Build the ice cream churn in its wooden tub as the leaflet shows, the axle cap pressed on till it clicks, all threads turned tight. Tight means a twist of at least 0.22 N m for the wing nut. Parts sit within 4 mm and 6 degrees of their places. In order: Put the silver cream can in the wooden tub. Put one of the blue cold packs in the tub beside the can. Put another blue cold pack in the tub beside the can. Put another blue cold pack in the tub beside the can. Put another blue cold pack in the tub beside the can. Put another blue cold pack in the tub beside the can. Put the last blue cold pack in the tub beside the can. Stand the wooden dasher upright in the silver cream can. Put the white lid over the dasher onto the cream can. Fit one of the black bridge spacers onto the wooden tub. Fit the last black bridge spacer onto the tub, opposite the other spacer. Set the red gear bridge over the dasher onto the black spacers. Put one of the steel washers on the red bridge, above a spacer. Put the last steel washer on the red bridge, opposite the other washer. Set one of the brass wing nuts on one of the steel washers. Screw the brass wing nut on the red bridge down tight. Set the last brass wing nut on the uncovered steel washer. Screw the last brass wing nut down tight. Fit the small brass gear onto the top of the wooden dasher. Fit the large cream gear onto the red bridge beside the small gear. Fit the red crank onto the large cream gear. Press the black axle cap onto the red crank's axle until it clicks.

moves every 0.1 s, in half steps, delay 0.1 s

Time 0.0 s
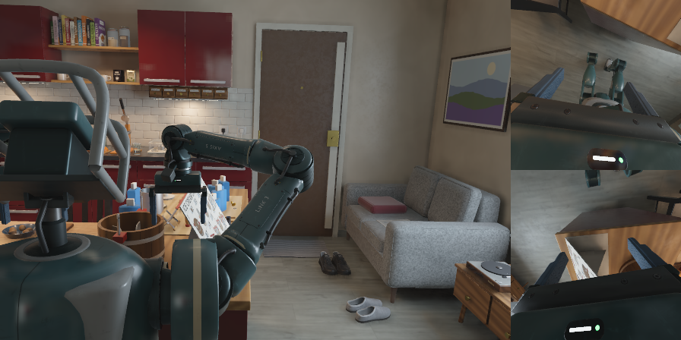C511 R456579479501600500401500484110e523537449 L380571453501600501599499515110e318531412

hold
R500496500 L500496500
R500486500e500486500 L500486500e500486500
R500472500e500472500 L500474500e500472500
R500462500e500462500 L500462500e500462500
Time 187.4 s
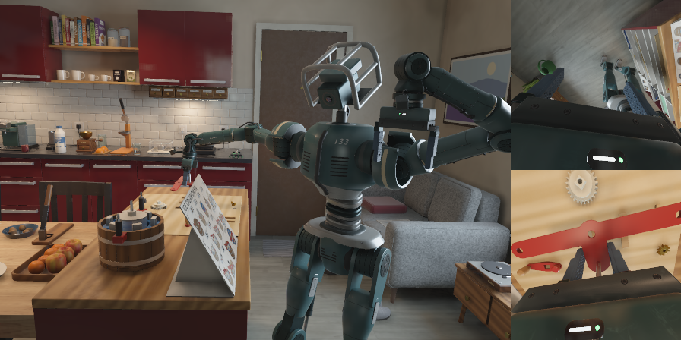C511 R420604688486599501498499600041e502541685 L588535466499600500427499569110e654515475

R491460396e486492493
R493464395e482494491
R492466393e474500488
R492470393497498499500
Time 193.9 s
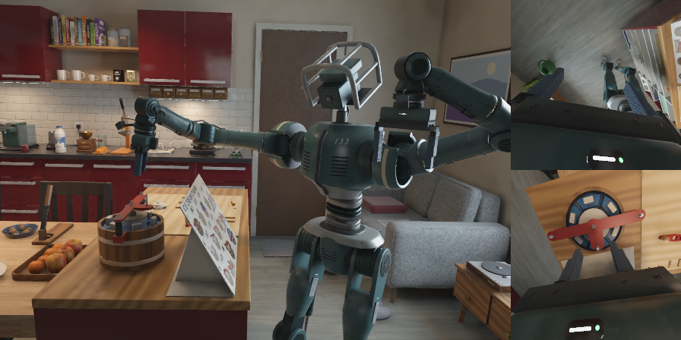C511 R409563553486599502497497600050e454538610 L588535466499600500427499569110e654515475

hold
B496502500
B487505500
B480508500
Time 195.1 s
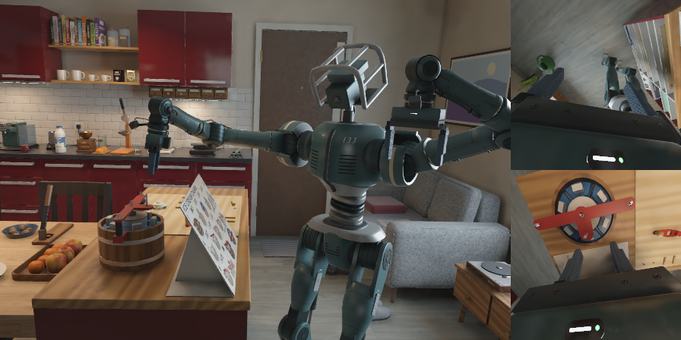C511 R418563560486599502494497600050e462538617 L599535478499600500426499567110e664515487

B466473517
B462470519
B459468521
B457466523
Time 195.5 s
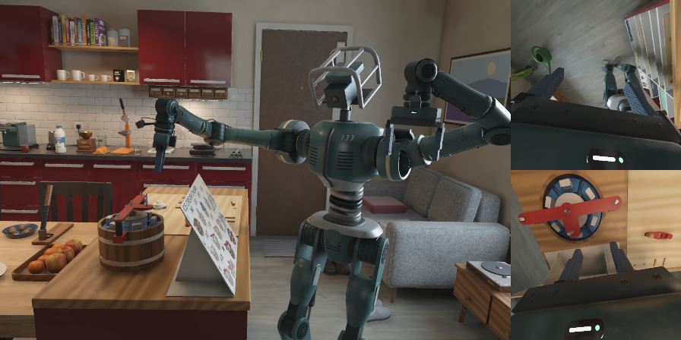C511 R421564571486599501489497599050e462538629 L606535499499600500422499563110e671515509

B455464524
B452462525
B451461525
B451461525
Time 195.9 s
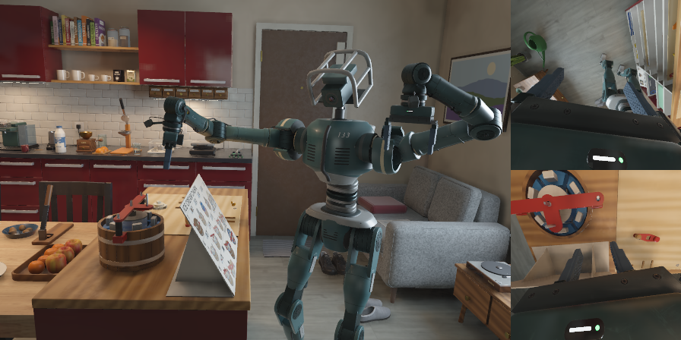C511 R425564584486599500481497598050e461538645 L615535526499600500418499557110e678515540

B452461525
B452462525
B454463524
B456465523
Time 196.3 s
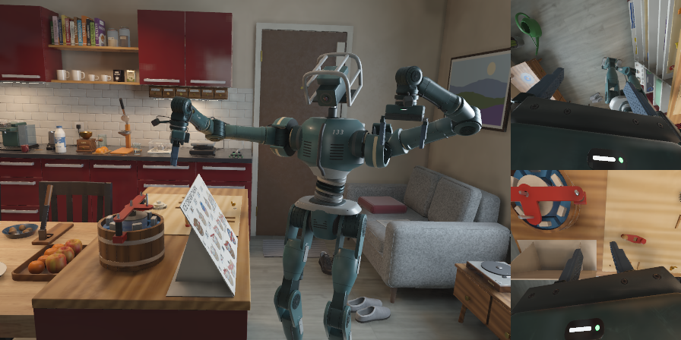C511 R427564599486599499474497597050e459538662 L621535555499600500414499550110e684515575

B459467521
B462470519
B466473518
B470477516
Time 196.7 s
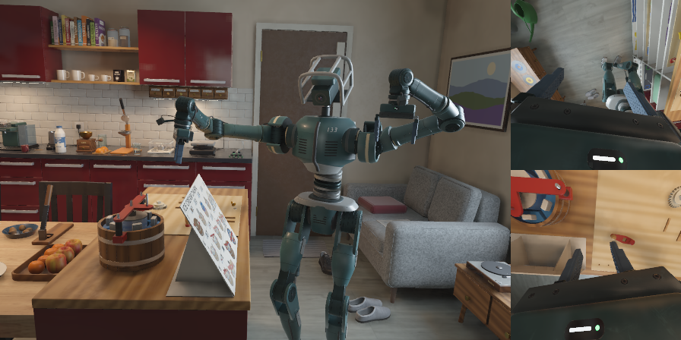C511 R428564611486599498468497595050e456538677 L625535580499600499411499545110e686515604

B475481513
B479484510
B485488508
B491493505
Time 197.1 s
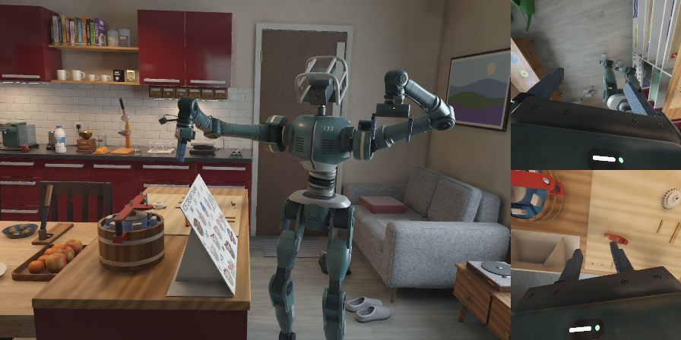C511 R429563619486599497464497593050e453538687 L626535596499600499409499541110e686515625

B496497502
B499495500
B500488500
B501483500
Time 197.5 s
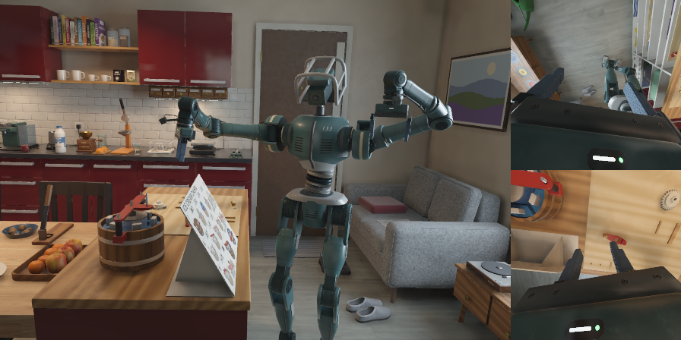C511 R428563619486599497464497593050e452538688 L626535597499600500409499541110e686515627

B500483500
B500488500
hold
hold
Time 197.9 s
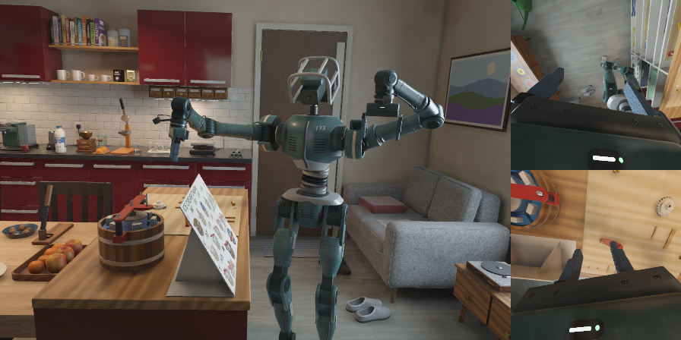C511 R421564622486599497464497593050e446538691 L619535600499600499409500541110e680515629

hold
hold
hold
hold
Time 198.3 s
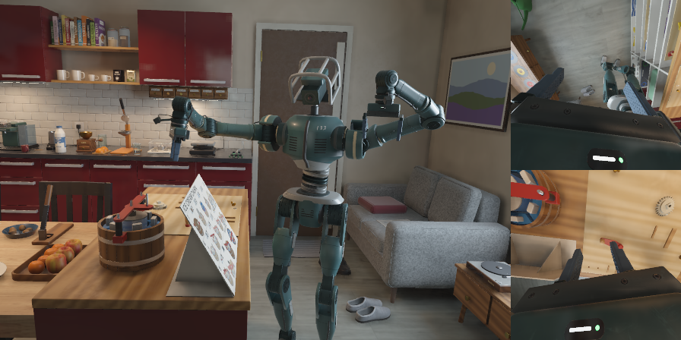C511 R422564622486599497464497593050e446538690 L620535599499600500409499541110e680515629

hold
R491510518500500500484
R476520538499500503500
R462532560498502505500
R454540572498502505500
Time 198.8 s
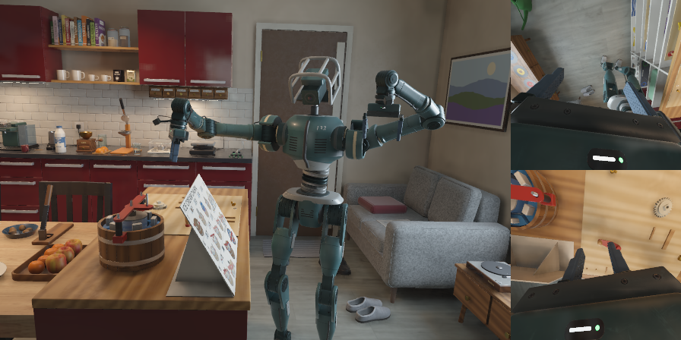C511 R420566626485599497464497593038e445539695 L620535599499600500409499541110e680515629

R451544578497502504500
R451544580497502504500
R450544581498502505500
R450544581498502505500
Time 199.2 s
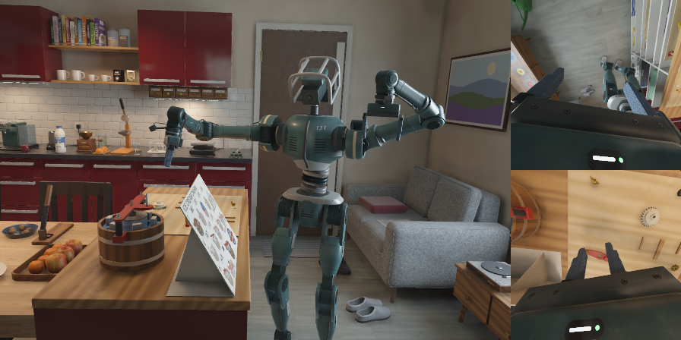C511 R409575642481598496466498594034e441544713 L620535599499600500409499541110e680515630

R450544581498502505500
R450544581498502505500
R450544581498502505500
R450544581496502506500
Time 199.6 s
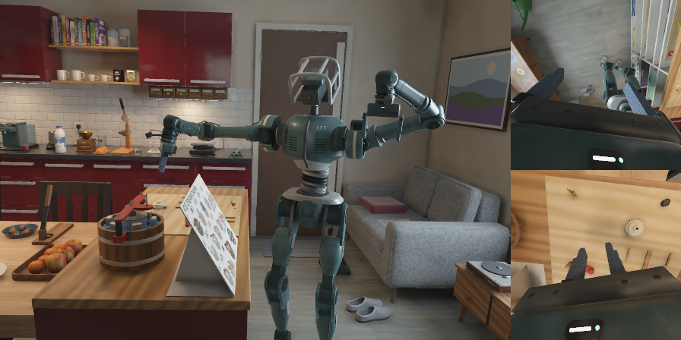C511 R397586662476597494467498595034e442546734 L620535599499600500409499541110e680515630

R450544581496502506500
R450544583498502505500
R451542580499502507500
R450542581499502507500
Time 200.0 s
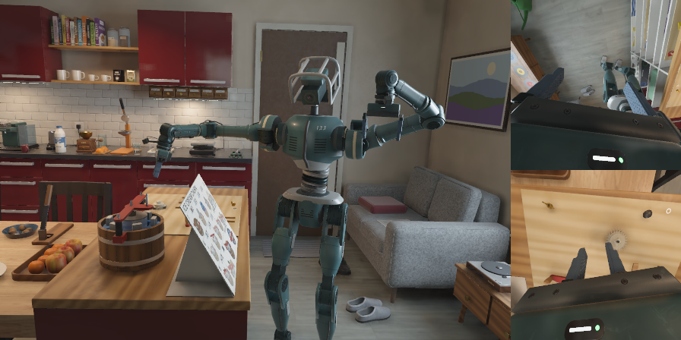C511 R388595678473596493469498595034e444545744 L620535599499600500409499541110e680515630

R450544583498502505500
R450544583496502506500
R450544581496502506500
R450544581498502505500
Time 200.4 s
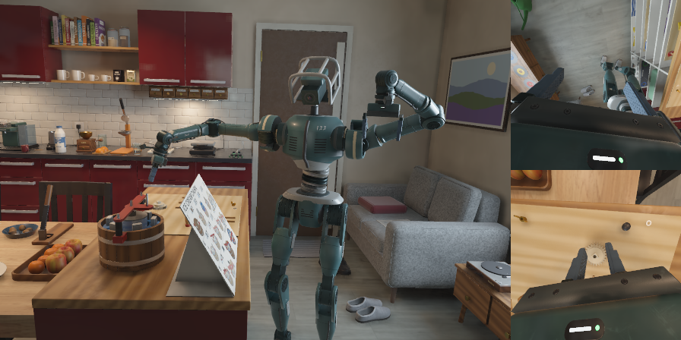C511 R375605698468594491470499595034e448543753 L620535599499600500409499541110e680515630

R450544581498502505500
R451546580499502507500
R454550577499502507500
R456556571498502505500
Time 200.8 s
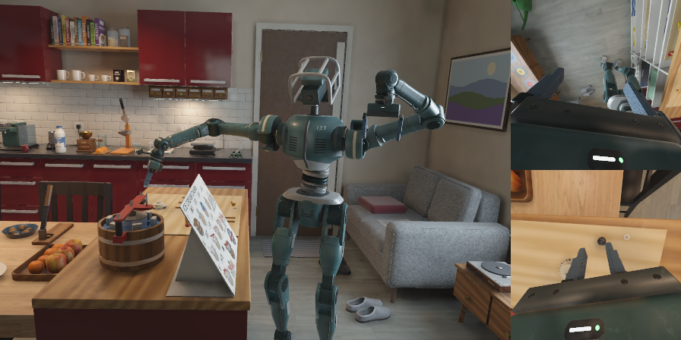C511 R365616715464593490472499596034e448543753 L620535599499600500409499541110e680515630

R464558559498500505500
R473554541
R485540525499502503500
R493526510
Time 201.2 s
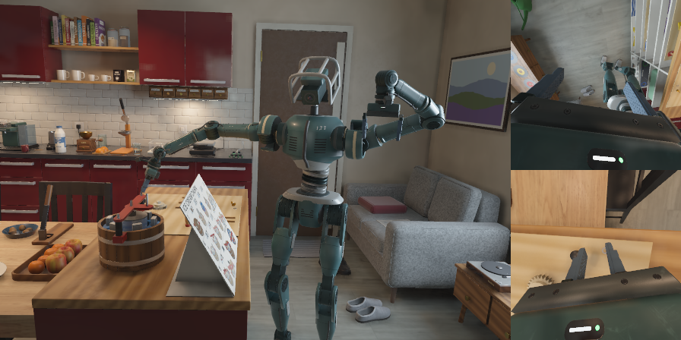C511 R358628727461592489472500596034e446548748 L620535599499600500409499541110e680515630

R499512503
hold
hold
R500500500
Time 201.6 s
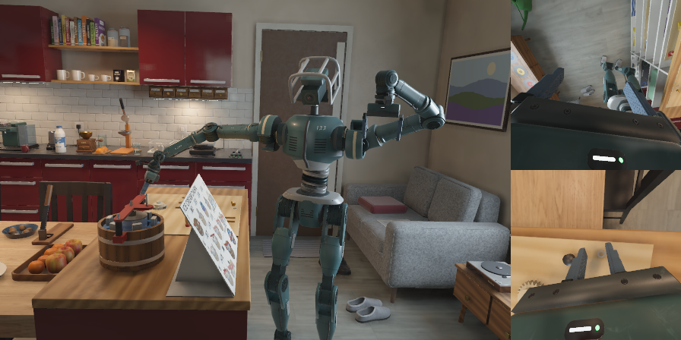C511 R357630727461591489473500596034e445548747 L620535599499600500409499541110e680515630

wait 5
R502502499
hold
hold
hold
R502512508
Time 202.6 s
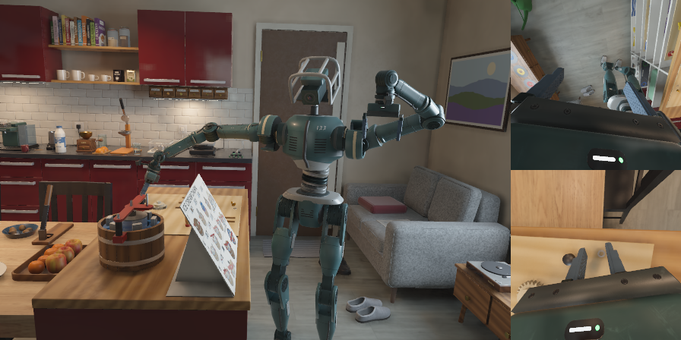C511 R357630727461591489473500596034e446548747 L620535599499600500409499541110e680515630

R504526514502500499500
R502528510
R499522503
R500516500
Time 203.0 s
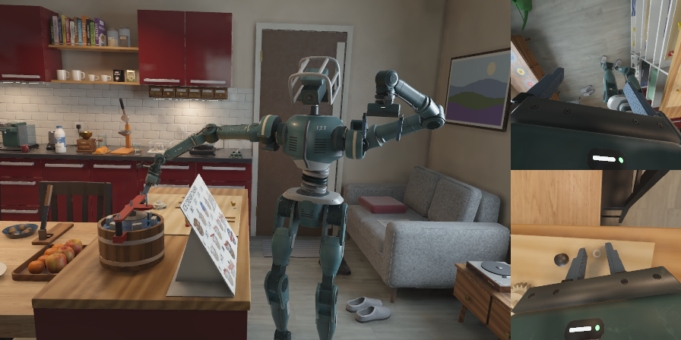C511 R358635729461591489473500596034e445550746 L620535599499600500409499541110e680515630

R502512499
hold
hold
hold
R500506500502498499485
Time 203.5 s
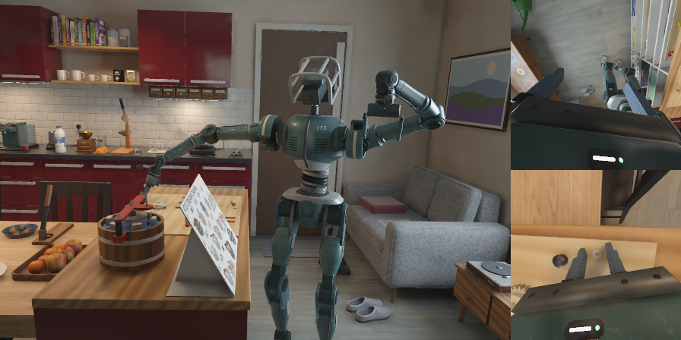C511 R358636729460591489473500596034e445551745 L620535599499600500409499541110e680515630

R500502500502498499466
hold
hold
hold
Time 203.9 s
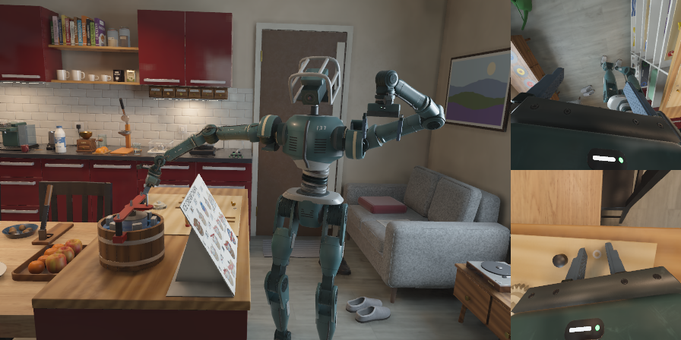C511 R358636729461591489472500596032e445551745 L620535599499600500409499541110e680515630

hold
hold
R500502500
hold
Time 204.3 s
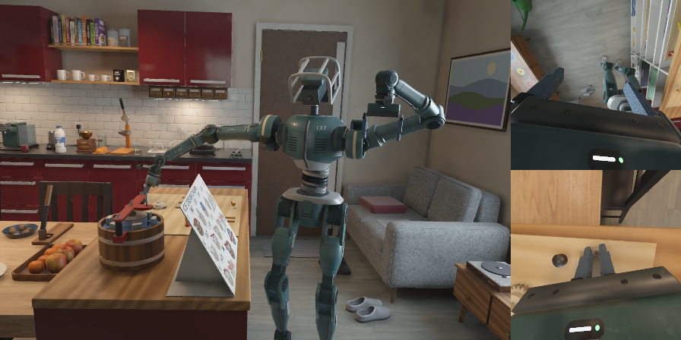C511 R358636729461591489472499596014e445551745 L620535599499600500409499541110e680515629

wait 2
R500480500
R499454498
R500424500
R501410497
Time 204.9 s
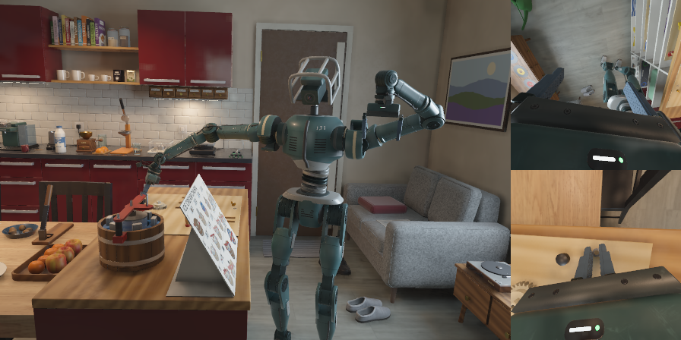C511 R358631729461591489472499596014e446548748 L620535599499600500409499541110e680515630

R500412500
R499426498
R499448498499500498500
R498470501
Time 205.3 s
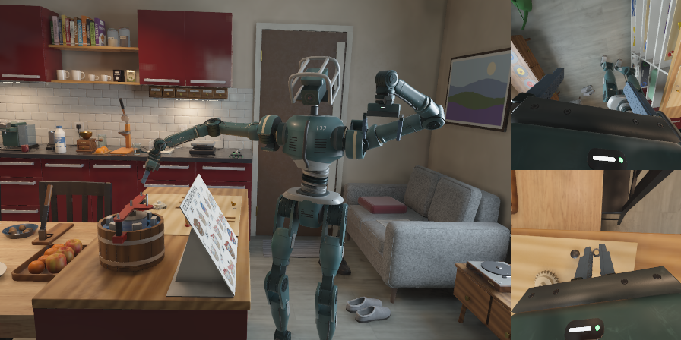C511 R358613729461591490472499596014e449542755 L620535599499600500409499541110e680515630

R498488501
R500496500
hold
hold
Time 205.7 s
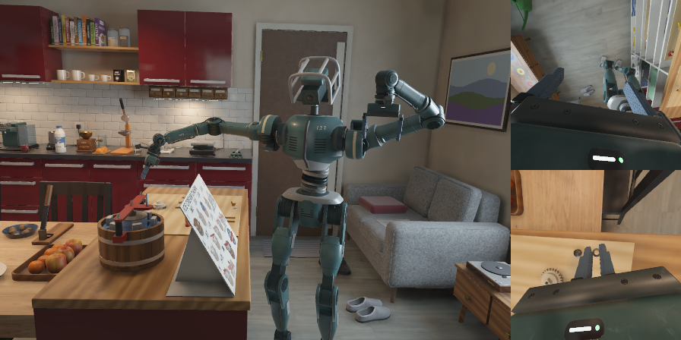C511 R358609729461592489472500596014e449541755 L620535599499600500409499541110e680515630

hold
B499505500
B497514500
B496521500
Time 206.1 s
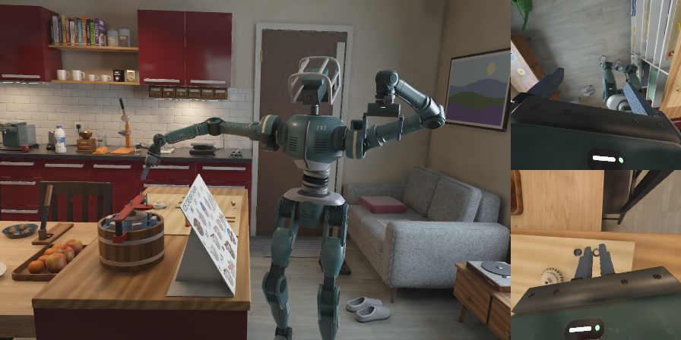C511 R359609729462592489472500596014e450541755 L621535599499600499409500541110e680515629

B496524500
B496522500
B497515500
B500506500
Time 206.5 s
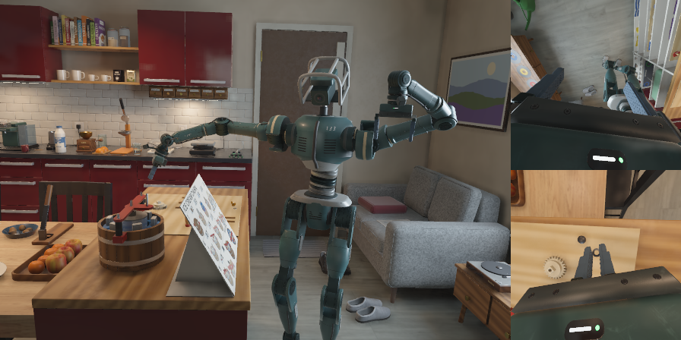C511 R369608726461592489472499596014e459541753 L631535596499600500409499541110e690515627

B503502498
B507504495
B511508492
B516513489
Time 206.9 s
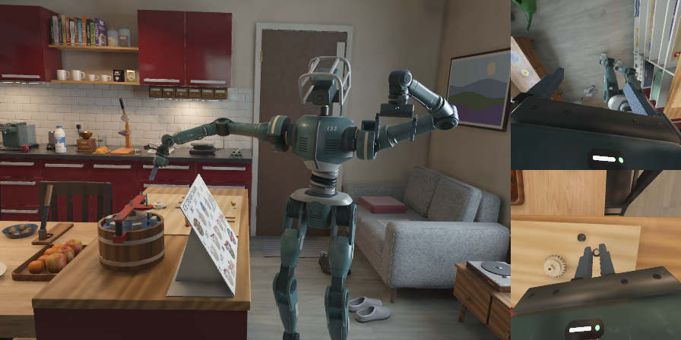C511 R370609726461592489473500596014e461541752 L630535594499600499409499542110e691515624

B520517486
R499500498 B524520483
B527523480
B531525477
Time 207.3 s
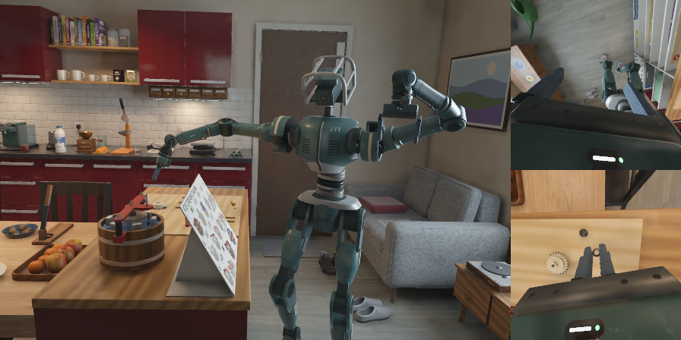C511 R375609724461592492478500598014e468541745 L628535578499600500411499546110e690515604

B534528475
B537530474
B539532472
B542533470
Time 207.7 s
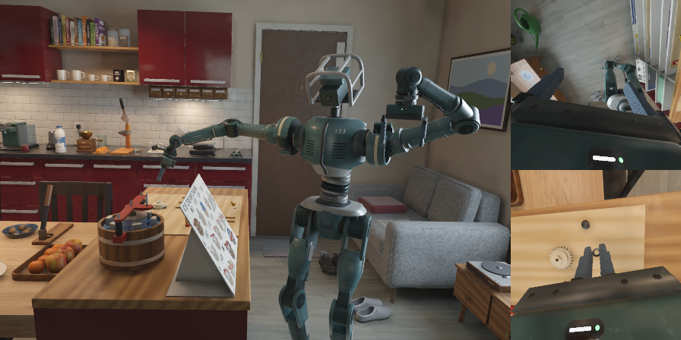C511 R381609721460592494485500599014e474541737 L624535558499600500415499552110e688515584

B544535469
B545536468
B546536467
B546537467
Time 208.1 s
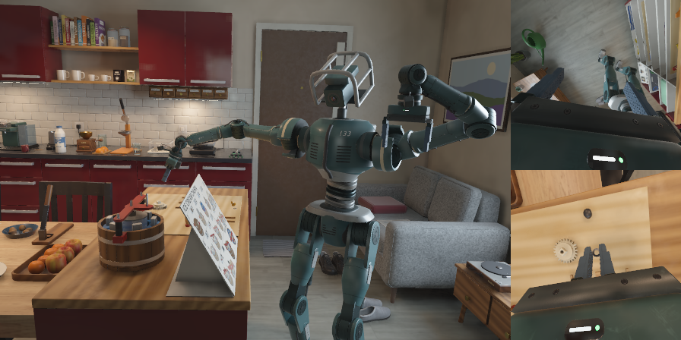C511 R390609717460592498495500600014e483541724 L615535531499600500420499560110e681515551

B546537467
B546537467
B546536468
B545536468
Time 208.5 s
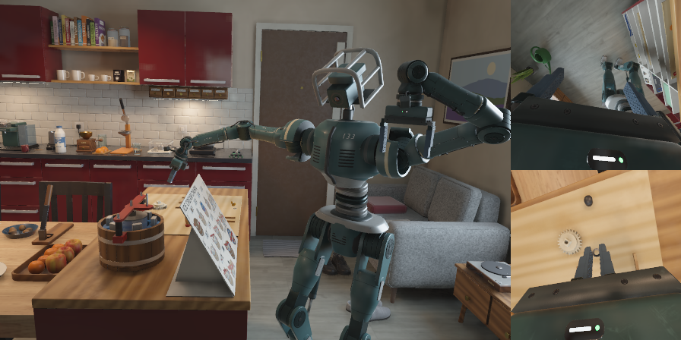C511 R398609711460592502505500600014e492541709 L604535504499600500427499568110e671515517

B543534469
B540533471
B538531473
B536529474
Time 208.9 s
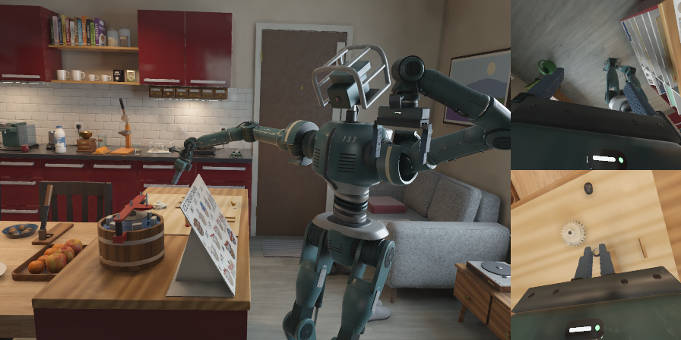C511 R405609706460592506514499599014e498541694 L590535480499600500433499575110e659515486

B533527476
B529524479
B526521481
B523518484
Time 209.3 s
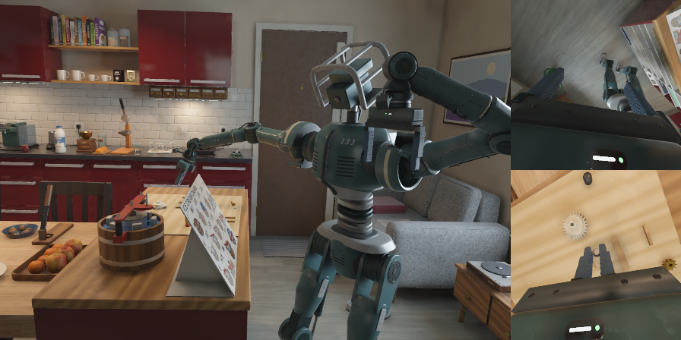C511 R410609701461592509521499598014e502541682 L579535463499600500439499579110e647515464

B519515487
B514512490
B510509492
B505505495
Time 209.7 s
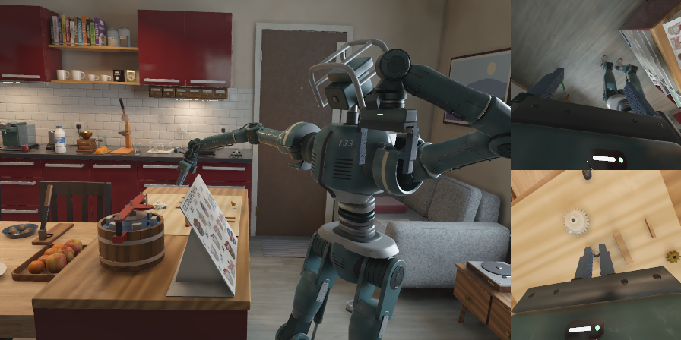C511 R412609698461592510525499597014e504541675 L572535454499600500442499581110e640515451

B504501499
B510498500
B519497500
B521497500
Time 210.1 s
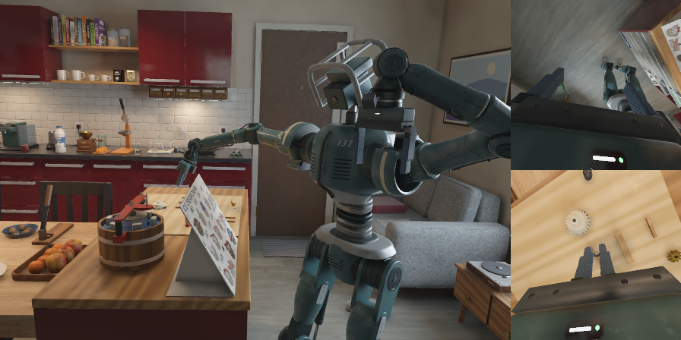C511 R409608697461591510525500597014e501541673 L568535452499600500442499582110e635515447

hold
hold
hold
hold
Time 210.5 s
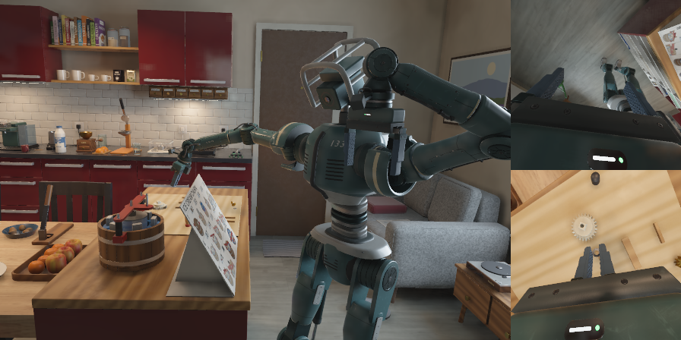C511 R406609695461592511525499597014e498541671 L565535450499600500442499582110e632515445

R496502497500500500500
hold
hold
hold
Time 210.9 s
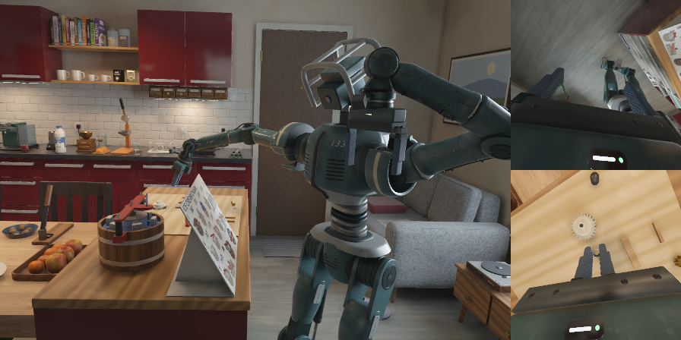C511 R406609695461592510525500597014e498541671 L565535450499600500442499582110e632515445

hold
hold
R499480489
R501460473
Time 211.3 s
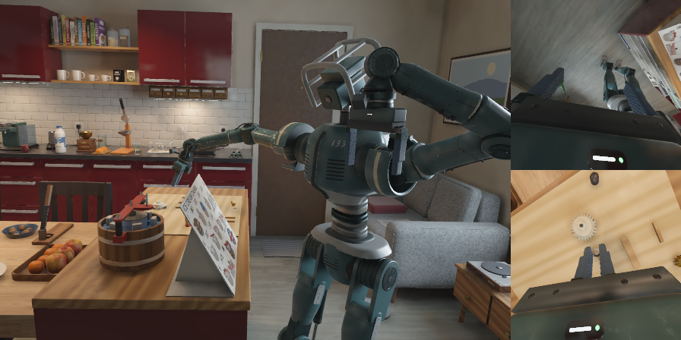C511 R406607694461591511525500597014e499541672 L565535450499600500442499582110e632515445

R500452443
R498456415
R498466402
R499476394
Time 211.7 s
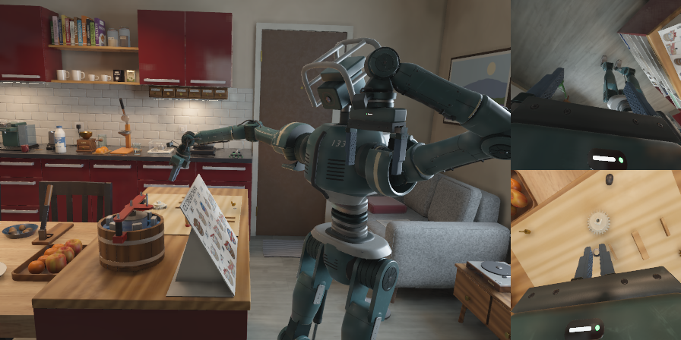C511 R406598678461591511525499597014e502538673 L565535450499600500442499582110e632515445

R497480391497498499500
R497482391
R498484393
R498486393
